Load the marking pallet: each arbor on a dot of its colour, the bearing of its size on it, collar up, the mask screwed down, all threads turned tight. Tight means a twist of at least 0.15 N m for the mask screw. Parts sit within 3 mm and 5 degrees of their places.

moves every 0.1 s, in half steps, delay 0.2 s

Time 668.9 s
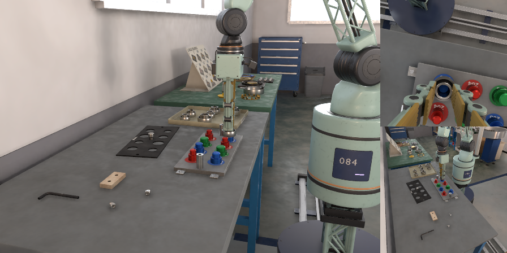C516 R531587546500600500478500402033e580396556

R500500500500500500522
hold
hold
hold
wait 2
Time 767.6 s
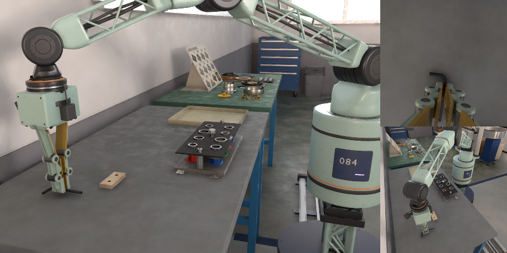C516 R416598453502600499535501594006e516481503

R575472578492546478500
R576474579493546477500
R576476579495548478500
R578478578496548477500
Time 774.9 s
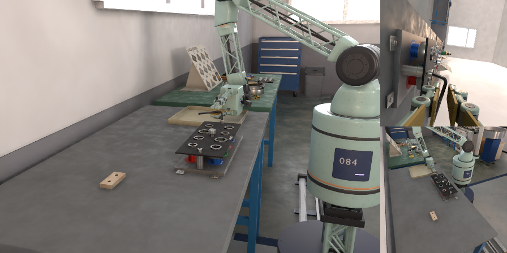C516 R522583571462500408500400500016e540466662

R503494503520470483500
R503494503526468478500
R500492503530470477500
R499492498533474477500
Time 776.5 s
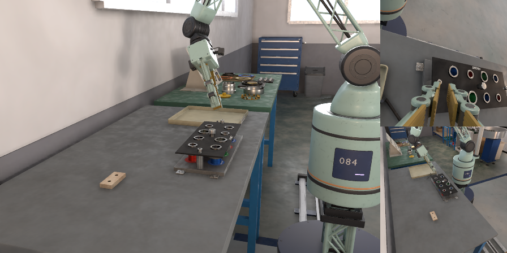C516 R520574570521580444462453420016e563407598

R481490472548522504500
R479494473543524508500
R481500474538526510500
R483506477533528514500
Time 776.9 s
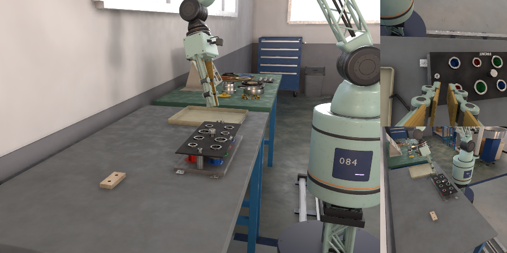C516 R517572565518594472451484414016e573399580

R485514479527528516500
R490522482521526519500
R491534489515518514500
R498540494
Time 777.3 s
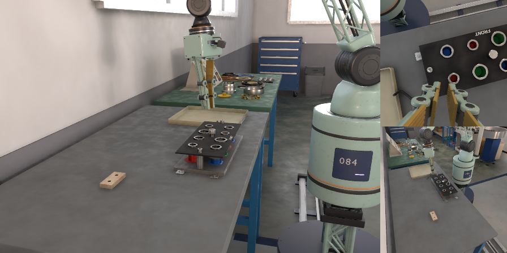C516 R513573560507600494436500423016e579395568

R497534500500502503500
R501518502
hold
hold
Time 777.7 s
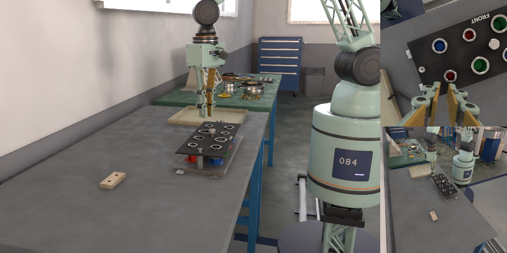C516 R511580558501600500430501429016e576397564

hold
R499498511500486500504
R499498527500468500500
R501498544500448500500
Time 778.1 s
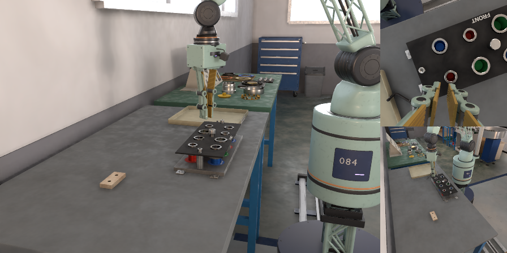C516 R512580558500600500430500429016e576397564

R499502554500434500500
R500504558500428500500
R498510559503428500500
R500518558503428500500
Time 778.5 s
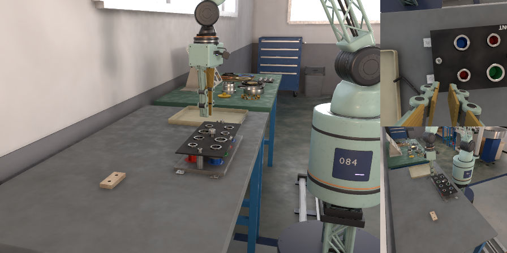C516 R512580566500600499457499410020e576397568

R500526558503428500500
R500544552503436500500
R501560544503446500500
R499562527503466500500
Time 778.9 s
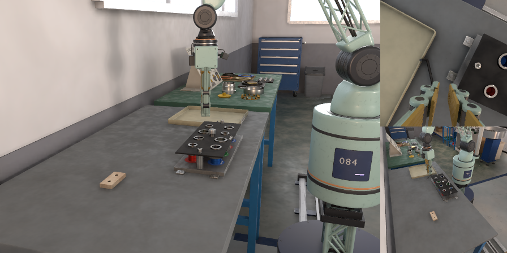C516 R512584579500600499508499400020e573399575

R502550511
R503528500501498502500
R500512500501500502500
hold
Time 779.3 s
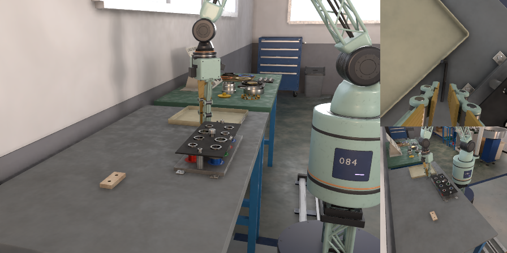C516 R512595585501600499534499406020e563405580

hold
R500508500
R500516500
R500522500
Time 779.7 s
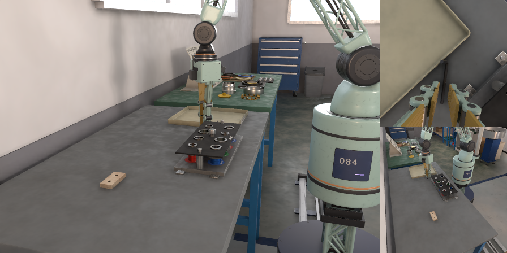C516 R512597585500600500534500406020e562405580

R500518500
R500512500
R500508500
hold
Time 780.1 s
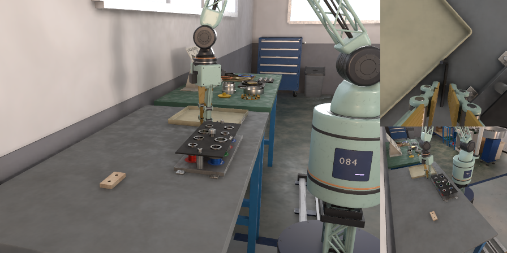C516 R512601585500600500534500406020e558408580

hold
R500502500500500500480
hold
hold
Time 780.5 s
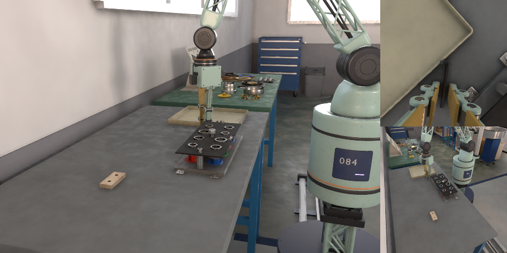C516 R512601585500600500534500406020e558408580

hold
hold
hold
R492496497
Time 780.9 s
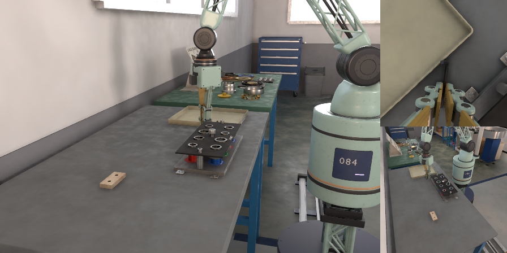C516 R512601585500600500534500406005e558408580

R475488490
R457484484
R445488479
R437498475
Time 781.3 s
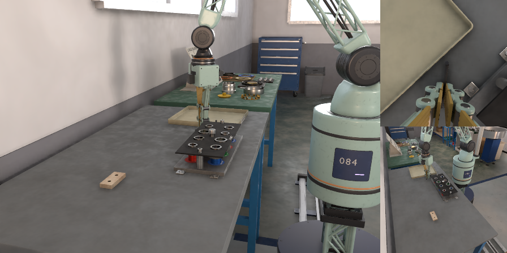C516 R509600584500600500534500406005e558408579

R434504475
R442508479
R454514484
R472514489
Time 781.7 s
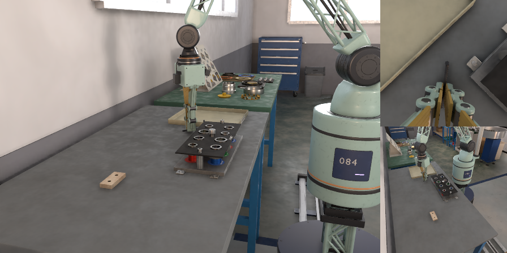C516 R496599579501600500534500406005e553411576

R488508495
hold
hold
R501500504489500496500
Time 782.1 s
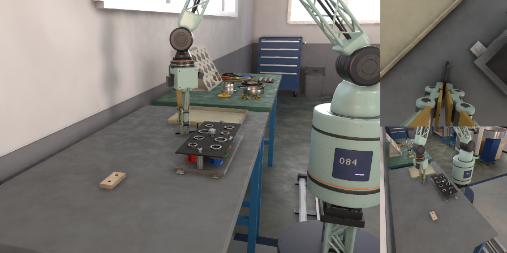C516 R491601577500600500534500406004e549415574

R500498506479500491500
R498496507471500488500
R495494504471500491500
R495496504480500496500
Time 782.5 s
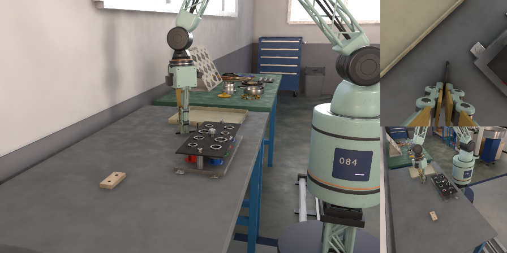C516 R491601578504600492534491406004e548415578

hold
hold
hold
R500500500500500500515
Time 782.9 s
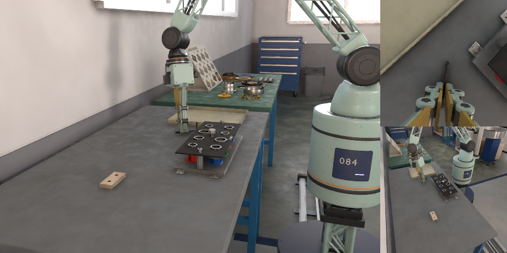C516 R490601578507598480534479408004e546418586

hold
hold
hold
hold
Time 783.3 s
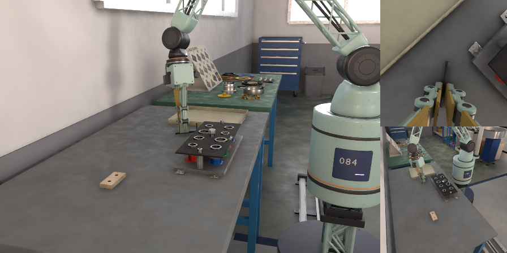C516 R490601578507598480534479408021e546418586

hold
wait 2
R508498503511500504500
R515494505522498507500
R524496506526498509500
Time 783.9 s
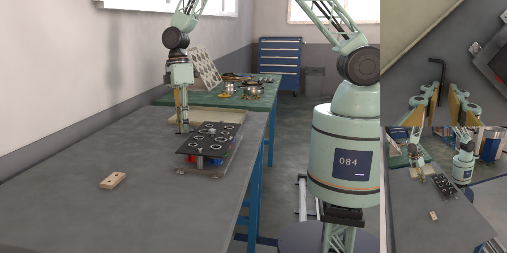C516 R490601578507598481534480408021e546418586

R522502507523498509500
R524510506516498507500
R518512503511500504500
R510508505506500500500
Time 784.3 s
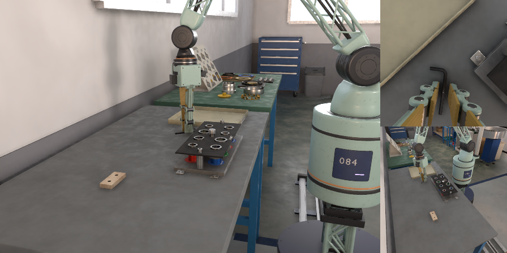C516 R495600580501600496535496407021e551413579

hold
hold
hold
R502506499500500500490
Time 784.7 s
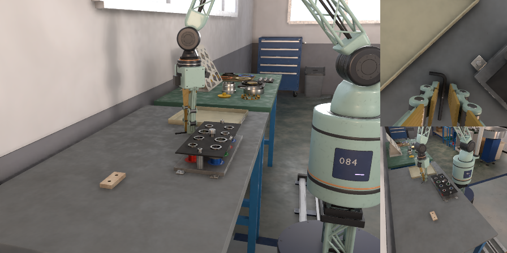C516 R496601580500600500536500407021e552412577

R502506499500500500490
R500506500500500500490
hold
R500504500500500500490
hold
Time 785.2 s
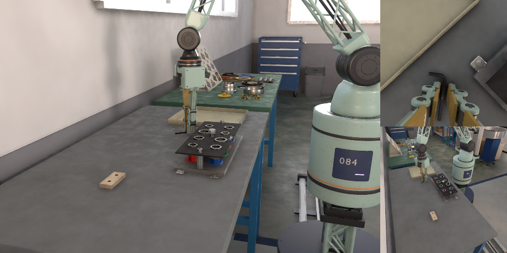C516 R497601580500600500536500407011e552412577

hold
hold
R500498500
R500480500496502498500
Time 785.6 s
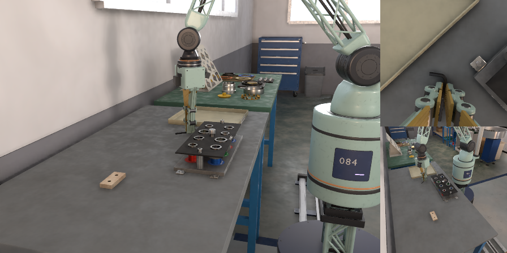C516 R497602580500600500536500407006e552413577

R503456495493504498500
R518430482483508496500
R534418466476512494500
R550418451469514492500
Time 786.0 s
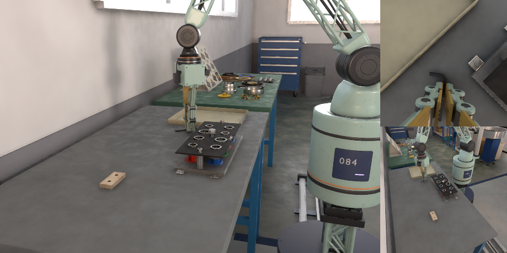C516 R497597580501600498534498406006e555410577

R560432438464514492500
R568448431460516490500
R566462433456518488500
R555478445453518488500
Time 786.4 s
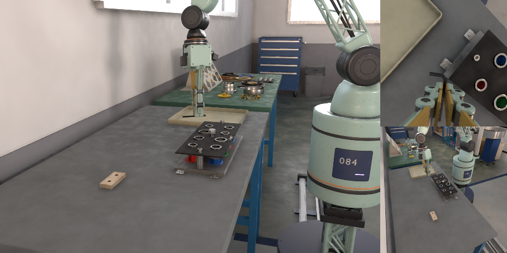C516 R506582571502598481525481405006e569401579

R539492459454518489500
R522502476462516490500
R509506489472512492500
hold
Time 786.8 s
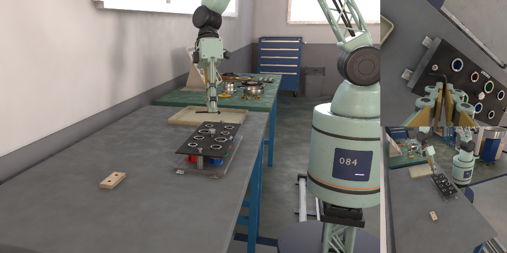C516 R518576559503588453511453412006e573399586

hold
hold
hold
hold
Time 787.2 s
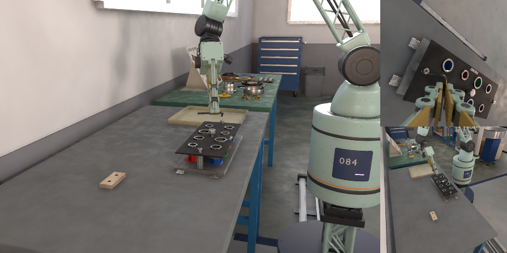C516 R519577558504582442505442418006e568403592

hold
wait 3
R501500504486506502500
R501498510473514505500
R500498518461518507500
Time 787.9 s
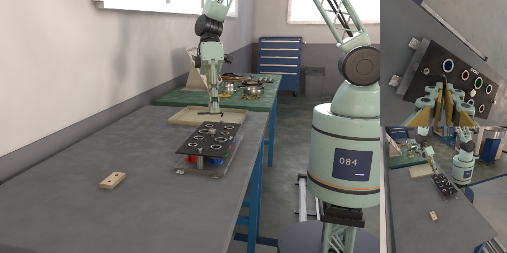C516 R519577558504582443505443418006e568403592

R501498520458520507500
R501502520457520508500
R503502519457520508500
R503502519458520507500
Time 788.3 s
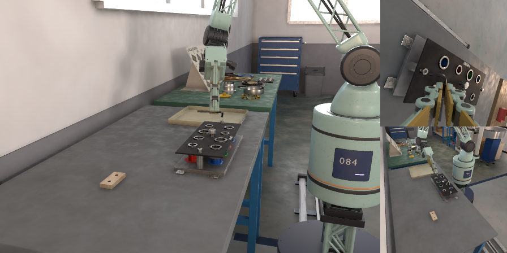C516 R519577560493567426499426432006e563409607

R503504519458518507500
R504506517458518507500
R503508519457520508500
R506508519458518507500
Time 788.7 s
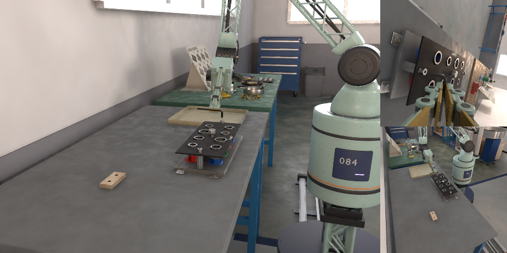C516 R520577564478543412496410457006e554424628

R507510518460518508500
R506510513463516506500
R505510512468514506500
R505510506480508504500
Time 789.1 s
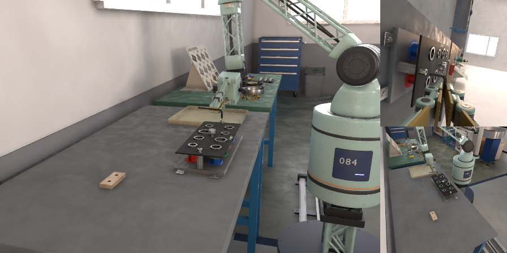C516 R521579568462512408498401488006e543455655

R501508502
R500508497
R500508500
R501508502
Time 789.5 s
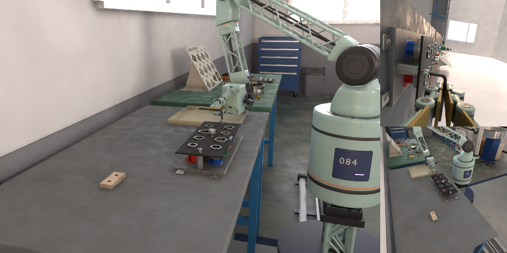C516 R521581570457499410501400501006e539466661

R500508500502500499500
hold
R500508500
hold
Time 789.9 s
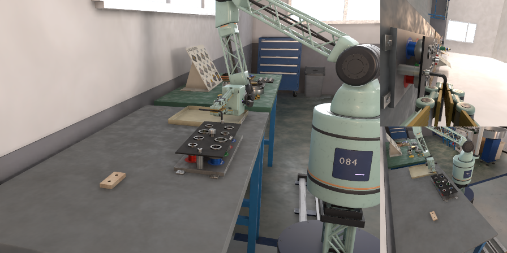C516 R521582570457499410500400501006e539467661

hold
R502500499
R502494499
R502496499
R500500500
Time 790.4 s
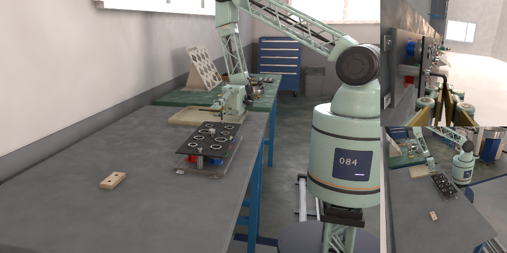C516 R521581569457500410499400501006e539465661

R500506500
R500506500
R500506500
R500508500
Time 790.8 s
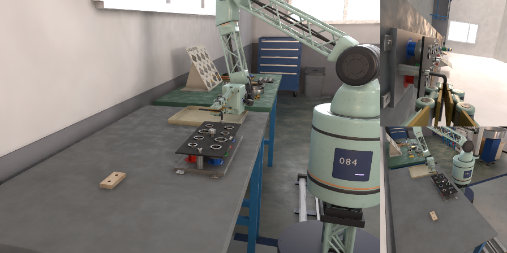C516 R521581569458500409500400500006e539465661

hold
hold
R502500499
R502496499
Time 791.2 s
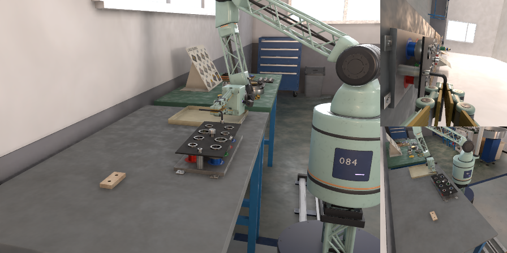C516 R521582570457499410499400502006e539467661

hold
R500500500
R500504500
R500506500
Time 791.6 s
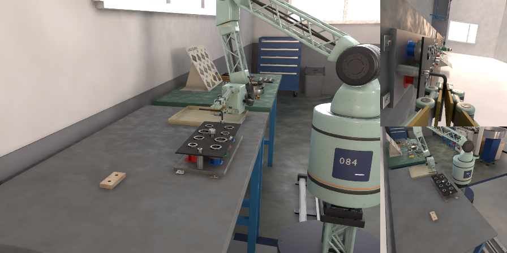C516 R522581569457501409500400500006e540465660

R500506500
R499506498
R499504498
hold
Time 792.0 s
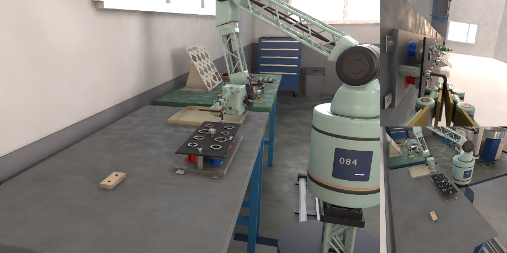C516 R522582569458500409500400500006e539466661

hold
R500500500
R500500500500500500510
hold
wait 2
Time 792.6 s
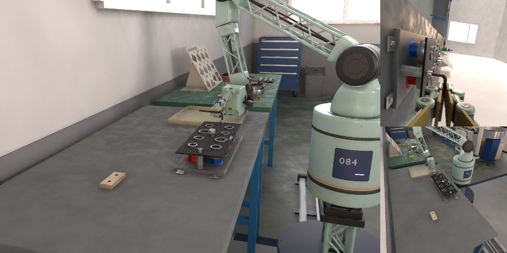C516 R522583569458500409500400500006e539467661

hold
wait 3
R501500502
R502500506
R505500512
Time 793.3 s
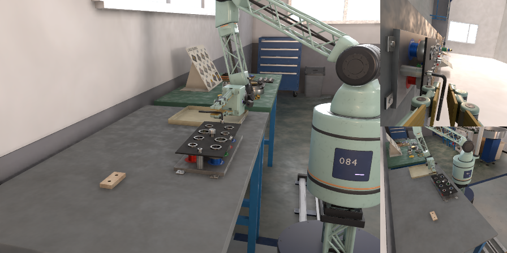C516 R522583569458500409500400500016e539467661

R509500516
R510500521
R510500521
R506500513
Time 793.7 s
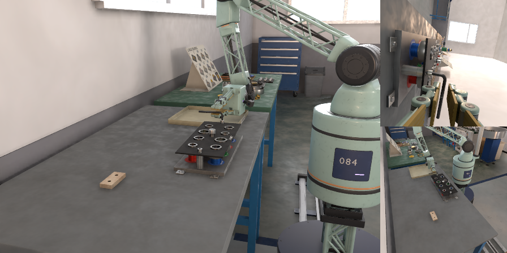C516 R523583571458500409500400500016e541467663

hold
hold
hold
hold
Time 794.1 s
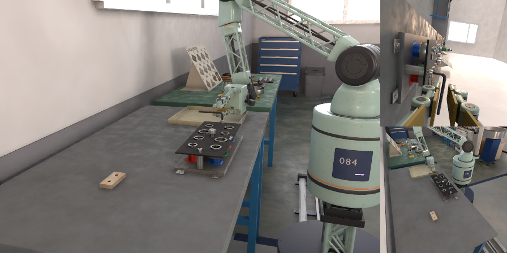C516 R524582574458500409500400500016e543466666

R500492500503494497500
R500480500509486492500
R500470500514476485500
R502466499520470480500
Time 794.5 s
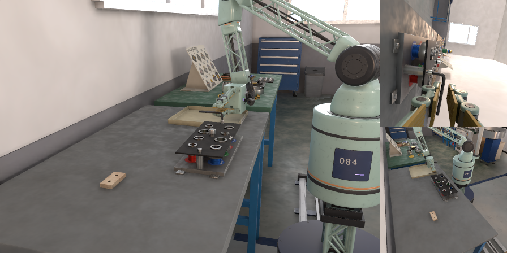C516 R524582574460502408498400499016e543465665

R499468498524468479500
R499470496529472478500
R496474495530476477500
R496478493533478477500
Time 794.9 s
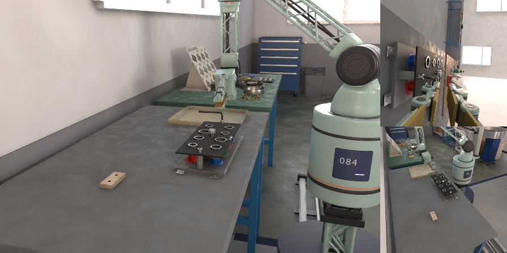C516 R524575574482520404486402482016e549443650

R495482491533480477500
R494484490536484477500
R491488489539488477500
R490490485541490480500
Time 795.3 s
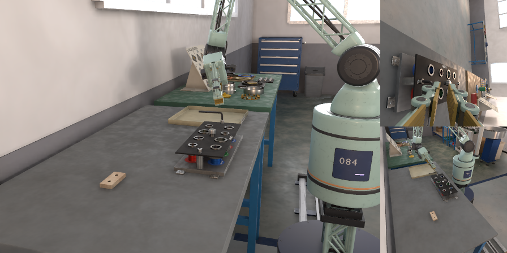C516 R523570573502543410475413458016e555425631

R490494485541494480500
R489496481544498481500
R486498480547502484500
R485500479546504486500
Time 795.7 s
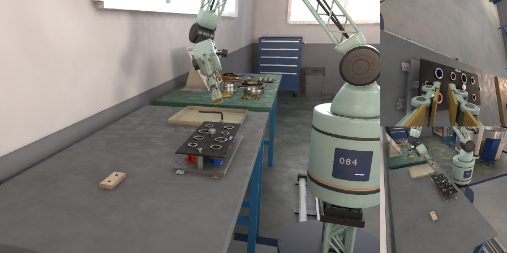C516 R521569570516566426466434434016e561412611

R483500480549508490500
R479504479549512492500
R481504474550516497500
R480508477548520501500
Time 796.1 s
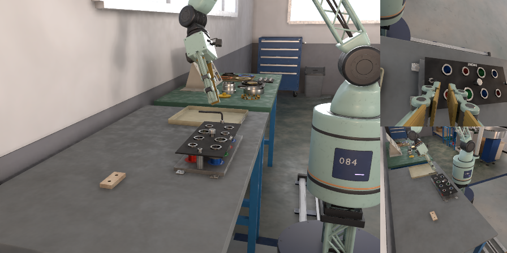C516 R518569566521585451457463417016e567403593

R483508477545524506500
R484508482542526509500
R487510485537528513500
R491512489531530518500
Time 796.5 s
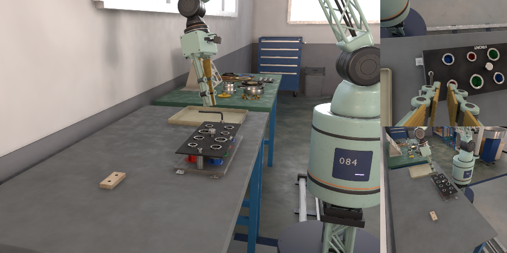C516 R514571561516596479445491417016e574398576

R493516492524528519500
R498522494516522515500
R497532497509514511500
R500538500504506505500
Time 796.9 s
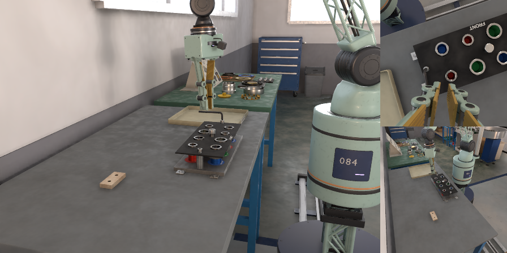C516 R512573559503600497430500429016e580395566

R500534503
R501520502
R503504500
hold
